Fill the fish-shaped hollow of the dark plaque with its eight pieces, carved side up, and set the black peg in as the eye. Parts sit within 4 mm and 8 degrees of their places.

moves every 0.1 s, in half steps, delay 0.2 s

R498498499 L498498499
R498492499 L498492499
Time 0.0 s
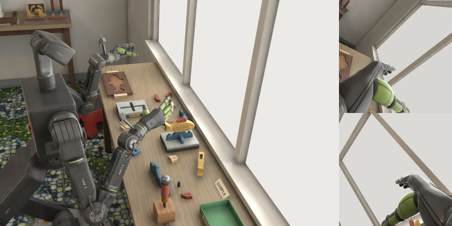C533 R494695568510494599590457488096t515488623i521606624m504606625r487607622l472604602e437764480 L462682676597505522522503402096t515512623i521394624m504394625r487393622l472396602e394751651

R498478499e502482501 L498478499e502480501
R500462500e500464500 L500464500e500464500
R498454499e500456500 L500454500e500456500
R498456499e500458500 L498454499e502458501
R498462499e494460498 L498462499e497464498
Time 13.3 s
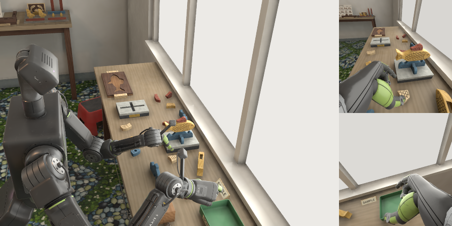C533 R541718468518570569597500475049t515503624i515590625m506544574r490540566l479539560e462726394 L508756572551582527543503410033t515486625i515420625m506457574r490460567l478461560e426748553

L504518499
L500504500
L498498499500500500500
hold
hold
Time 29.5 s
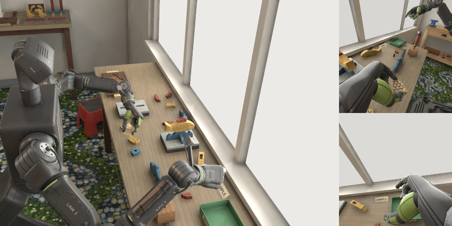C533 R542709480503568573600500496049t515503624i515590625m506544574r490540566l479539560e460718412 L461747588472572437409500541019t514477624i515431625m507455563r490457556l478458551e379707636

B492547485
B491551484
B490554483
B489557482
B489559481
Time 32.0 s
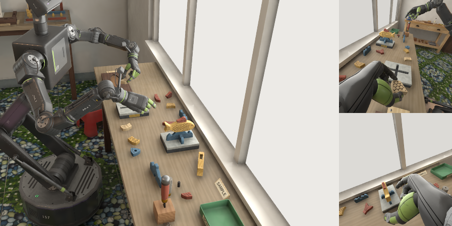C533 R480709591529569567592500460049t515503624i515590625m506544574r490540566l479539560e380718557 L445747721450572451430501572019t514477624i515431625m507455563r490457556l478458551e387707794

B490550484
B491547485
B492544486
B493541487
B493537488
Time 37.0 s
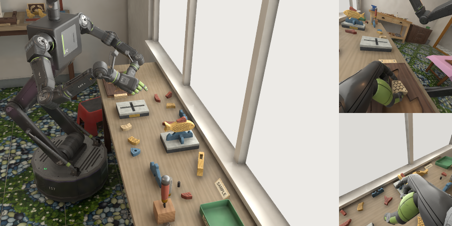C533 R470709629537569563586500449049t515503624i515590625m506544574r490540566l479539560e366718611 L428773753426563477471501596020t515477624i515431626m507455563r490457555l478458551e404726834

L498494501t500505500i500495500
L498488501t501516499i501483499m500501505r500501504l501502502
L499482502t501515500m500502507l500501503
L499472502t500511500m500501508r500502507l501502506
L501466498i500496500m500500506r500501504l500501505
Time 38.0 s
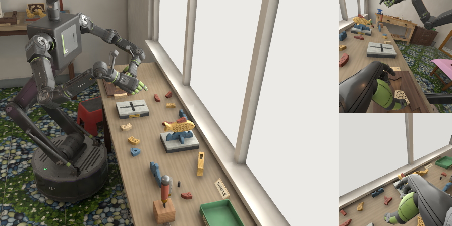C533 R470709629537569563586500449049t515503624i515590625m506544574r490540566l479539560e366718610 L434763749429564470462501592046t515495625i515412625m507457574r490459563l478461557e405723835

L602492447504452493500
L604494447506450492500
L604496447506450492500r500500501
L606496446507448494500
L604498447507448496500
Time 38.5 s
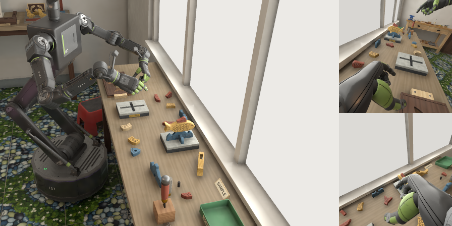C533 R470709629537569563586500449049t515503624i515590625m506544574r490540566l479539560e366718610 L459761737448569449431501572046t514495625i515412625m507457574r490459565l478461560e412724829

L603498445509448495500
L605498444509448495500
L603500445509450495500
L599502444509450495500
L588506449510456497500
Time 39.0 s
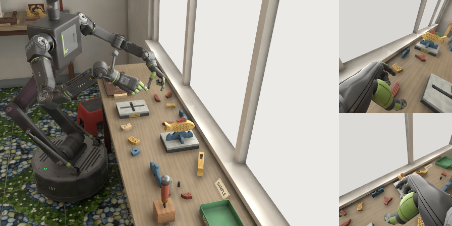C533 R470709629537569563586500449049t515503624i515590625m506544574r490540566l479539560e366718610 L492761720482575437404501529046t514495625i515412625m507457574r490459566l478461560e423724814

L575510455508462498500
L553516465506472498500
L532516475504482499500
L515510488502490499500
hold
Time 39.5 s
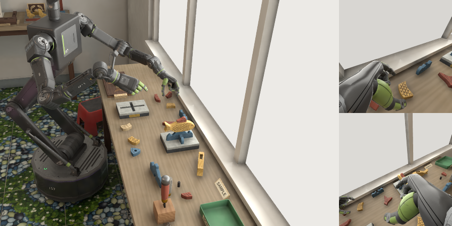C533 R470709629537568563586500449049t515503624i515590625m506544574r490540566l479539560e366718610 L513764708503579439400502497046t514495625i515412625m507457574r490459566l478461560e430726791

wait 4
L499498502
hold
hold
L495510491
L492522479500502500500
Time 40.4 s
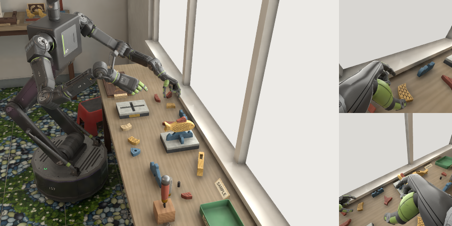C533 R470709629537568563586500449049t515503624i515590625m506544574r490540566l479539560e366718610 L514765707505580440400502494046t514495625i515412625m507457574r490459566l478461560e431726787

L491528475
L492528479
L492526486
L496520495
L498510499
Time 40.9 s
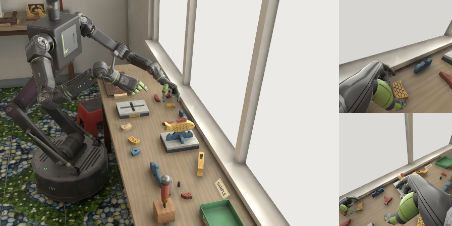C533 R470709629537568563586500449049t515503624i515590625m506544574r490540566l479539560e366718610 L513771702504580440400502495046t514495625i515412625m507457574r490459566l478461560e430728782

hold
hold
hold
L497500503t501496500i500506500
L497502503
L499504502
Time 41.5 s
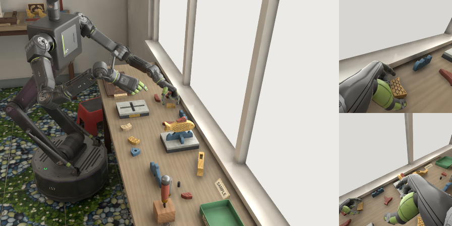C533 R470709629537568563586500449049t515503624i515590625m506544574r490540566l479539560e366718610 L512774701505580440400502495046t515495625i515412625m507457574r490459566l478461560e429729780

L498502501t500497500i500505500
L498500501t500497500i500505500
L499500502t500497500i500505500
L499500502t500496500i500505500
Lt500496500i500505500
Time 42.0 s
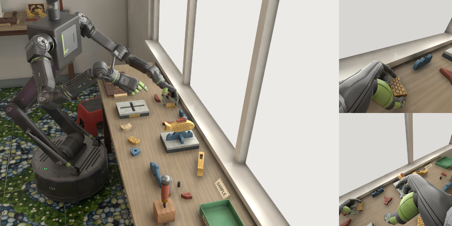C533 R470709629537568563586500449049t515503624i515590625m506544574r490540566l479539560e366718610 L512776701505580440400502495036t515490625i515421625m507457574r490459566l478461560e429729780

Lt500496500i500505500
L497494503500502500500t500497500i500503500
L493474506500506500500t501491499i501508499m500500498r500500498l501500498
L489454511500512500500t501486498i502513497m500500497r500500497
L477450521500524500500t501486498i502514497m500500497l501500497
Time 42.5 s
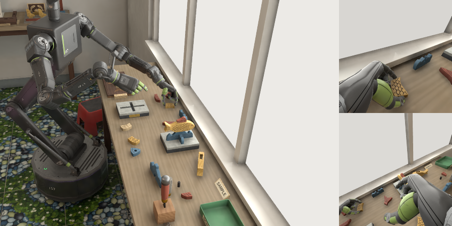C533 R470709629537568563586500449049t515503624i515590625m506544574r490540566l479539560e366718610 L512775701504580440400502496033t515488625i515424626m507457574r490459566l478461560e429729780

L460456530500536500500t501484498i502516497m500500497r500500497e511474563
L450464537500548500500m500500497r500500497l500500497
L445472542500556500500i501515497m500500497
L439480544498560501500m500500497r499500497l500500498
L437484544498562499500m500500497l500499498
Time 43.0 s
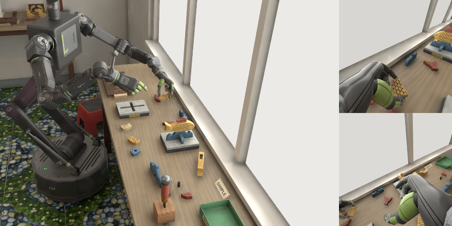C533 R470709629537568563586500449049t515503624i515590625m506544574r490540566l479539560e366718610 L504765707488580441402502522031t515487624i516425625m507456570r491460562l479461556e431724794

L437486542498562499500m500500497r500499497l500499498
L439490542498562501500
L439494542498562501500m500499497r500499498l500499498
L439496542499562498500
L437498542500562500500
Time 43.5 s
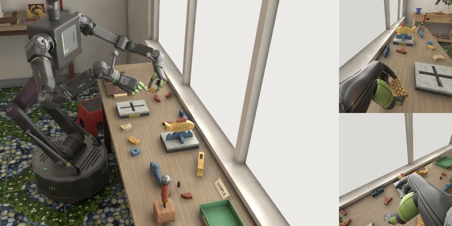C533 R470709629537568563586500449049t515503624i515590625m506544574r490540566l479539560e366718610 L485762720456580459433502574031t515487624i515425625m507456565r490459558l479459553e430722803

L436498540500560500500r500499499l500499499
L436498540500560500500
L436498540500560500500
L434500541500560500500e510490491
L434500541500560500500e509490494
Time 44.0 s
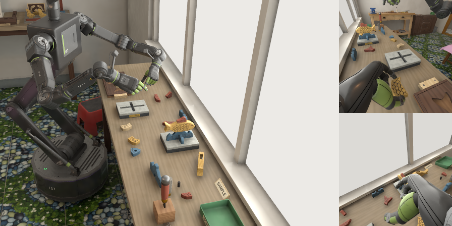C533 R470709629537568563586500449049t515503624i515590625m506544574r490540566l479539560e366718610 L469762730442580485477502597031t515487624i515425625m507455563r490458556l478458551e431720802

L434498541502560499500
L433498541502562501500
L433500541502562501500e504494501
L430500540500560500500e511480509
L430500540500560500500e512468515
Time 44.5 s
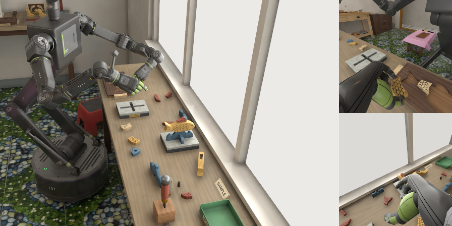C533 R470709629537568563586500449049t515503624i515590625m506544574r490540566l479539560e366718610 L450762744444580522539502592031t515487624i515425625m507455563r490458556l478458551e432719802

L431500542500560500500e514462513
L433504541502558499500e515460510
L432504539502556499500e516458506
L439506535501550502500e515464500
L449508533501542502500e514468496
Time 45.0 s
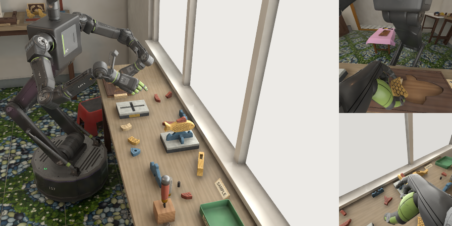C533 R470709629537568563586500449049t515503624i515590625m506544574r490540566l479539560e366718610 L432762756465580549582501557031t515487624i515425625m507455563r490458556l478458551e435711806

L459512526500534500500
L472510518500524500500
L484506511500512500500
L495502504
L498500501500500500500
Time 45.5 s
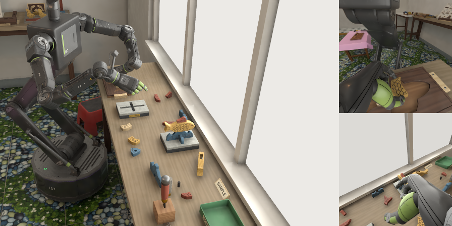C533 R470709629537568563586500449049t515503624i515590625m506544574r490540566l479539560e366718610 L421765763482580557596502528031t515487624i515425625m507455563r490458556l478458551e437705806

hold
L500498500
L507502494501500502500
L511506489502500501500
L508508492
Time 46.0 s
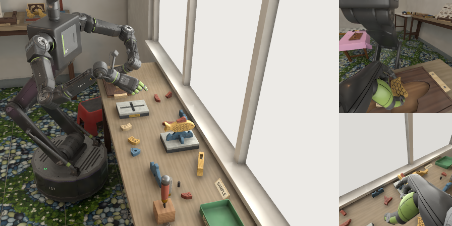C533 R470709629537568563586500449049t515503624i515590625m506544574r490540566l479539560e366718610 L421765763482580558596502528031t515487624i515425625m507455563r490458556l478458551e437705806

L503510497
L500514500
L498516501
L500514500
L500512500
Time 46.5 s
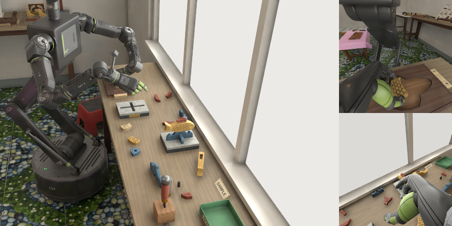C533 R470709629537568563586500449049t515503624i515590625m506544574r490540566l479539560e366718610 L423769761481579559596502528031t515487624i515425625m507455563r490458556l478458551e438707803

L498512501
L498510501
L498506501
hold
L499498502
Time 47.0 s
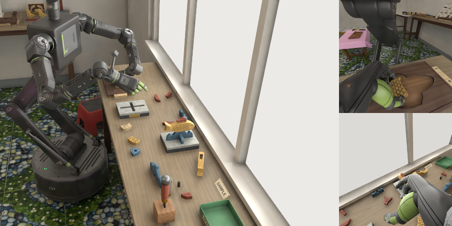C533 R470709629537568563586500449049t515503624i515590625m506544574r490540566l479539560e366718610 L423772760481579559596502527031t515487624i515425625m507455563r490458556l478458551e437709801

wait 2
Re489480484
Re479460470
Re479452468
Re479450470
R499498502e482448474
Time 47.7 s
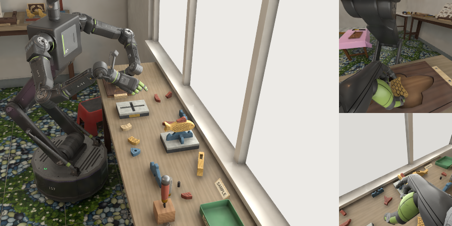C533 R470709629537569563586500449049t515503624i515590625m506544574r490540566l479539560e363714607 L423772760481579559596502527031t515487624i515425625m507455563r490458556l478458551e437709801

Re488454480
R497498503e487456483
Re488456485
Re492456488
Re495460491
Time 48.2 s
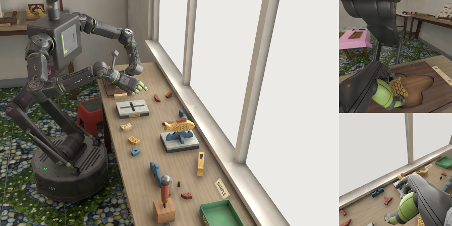C533 R470709629537569563586500449049t515503624i515590625m506544574r490540566l479539560e358701601 L423772760481579559596502527031t515487624i515425625m507455563r490458556l478458551e437709802

R498498501e496464493
Re498464494
Re496464495
Re499462496
R499498502501500502500e501462498
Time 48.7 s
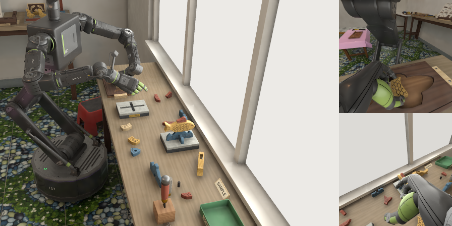C533 R470709629537569563586500449049t515503624i515590625m506544574r490540566l479539560e356690598 L423772760481579559596502527031t515487624i515425625m507455563r490458556l478458551e437709801

Re501464498
Re500468500 Le500500500
hold
hold
hold
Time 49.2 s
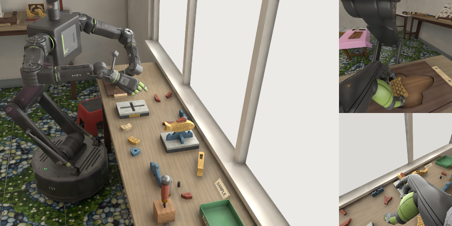C533 R470709629537569563586500449049t515503624i515590625m506544574r490540566l479539560e355680597 L423772760481579559596502527031t515487624i515425625m507455563r490458556l478458551e437709801

R495512504498492501500t500499500 Lt501489499i501509499
R492530502498484501500 L499496502t500498500i500502500
R490548503496476501500 Lt500502500i500499500
R486564502494468500500 L500494500t500504500i500497500
R484578502492460500500 L500490500t500506500i500492500m500500501r500500501l500500501
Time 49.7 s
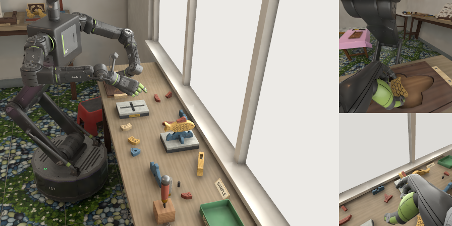C533 R469712629533569564589500454049t515502624i515590625m506544574r490540566l479539560e356681597 L423772761482579559596502527032t515487624i515425625m507455563r490458556l478458551e437709802

R482592503490454501500 L498482501t500507500i500489500m500501505r500500503l501502503
R481600505490450501500e538552519 L499472502t500503500i500492500m500500506r500501503l501503504e505482505
R481602505491450498500e544550525 L499466504500498500500m500500506r500502507l500501504e510470506
R483600505491450496500 L505464505500488500500m500500506l500501502e508460514
R483598505489452497500 L514462506501474502500t500499500m499501505l500500502
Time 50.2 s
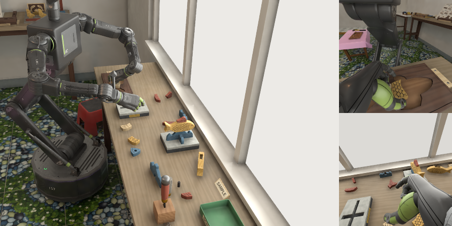C533 R465733630509574567599500486050t515502624i515590625m506544574r490540566l479539560e362693600 L423769760481579559596502528043t515494624i515415625m507456566r490458558l478459553e438707802

R482584509491460496500 L524458510502462501500r500500502l500500502
R481570514493468498500 L530458512504454501500r500500502l500500502
R483550515495476497500 L533456516504448501500m500500501
R487536512495484497500 L535454515503442503500l501501502
R491518506 L535456515503442503500e480476549
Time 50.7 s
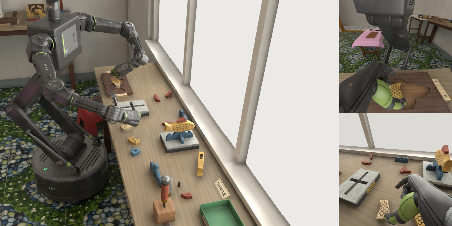C533 R459759631484578560596498528050t515502624i515590625m506544574r490540566l479539560e374706609 L427759761469578554588502548043t515493624i515414625m506457574r490460565l478460557e437699810

L538456517503442503500e478478548
R498496501500500500500 L538456517503442503500e472486549
L534460518504442505500
L534460518502442506500
L531460516501444504500
